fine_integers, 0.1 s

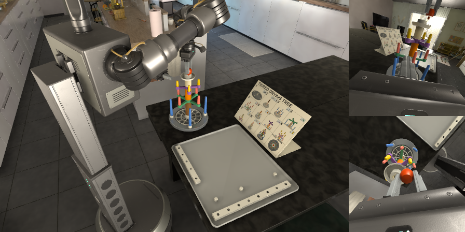R 517 -93 1190, 0 0 -100, -90 -43 1, 33. L 580 131 1028, 6 -100 0, -100 -6 0, 0. Base. Camera -272 -827 1753, 52 57 -64, 71 -70 -5
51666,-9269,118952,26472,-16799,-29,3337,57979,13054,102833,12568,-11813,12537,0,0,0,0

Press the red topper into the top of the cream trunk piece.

54246,-6379,119895,26574,-16852,-62,0,57971,13036,102830,12539,-11791,12554,45,1,-2,0
